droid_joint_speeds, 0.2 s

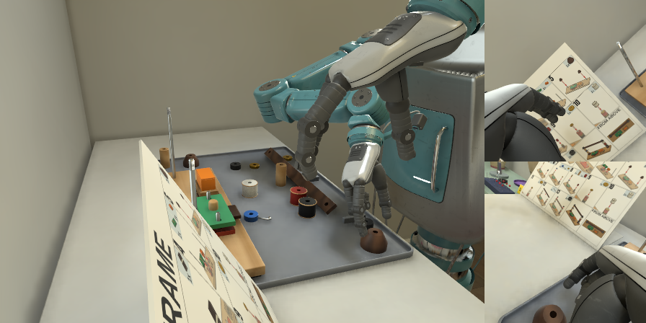R joints 80 7 -91 124 32 -78 99, 336 143 58, -18 37 -91, 90 43 0, 43, tips 15 8 124, 15 88 125, 6 44 75. L joints 130 70 -93 119 82 -82 50, 502 306 257, 0 0 -100, -100 0 0, 96, tips 15 12 123, 21 -106 124, 4 -106 125. Torso joints 211. Base. Camera 709 595 384, -26 -89 -37, -96 28 -1

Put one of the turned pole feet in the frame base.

[-0.03, -0.04, -0.02, -0.03, -0.04, -0.03, 0.04, 0.60, -0.001, 0.009, -0.001, 0.000, -0.005, -0.001, 0.000, 0.000, 0.000, 0.00, 0.00, 0.00, 0.00, 0.00, 0.00, 0.00, 0.00, 0.000, 0.000, 0.000, 0.000, 0.000, 0.000, 0.000, 0.000, 0.000, 0.000, 0.000, 0.000, 0.00]
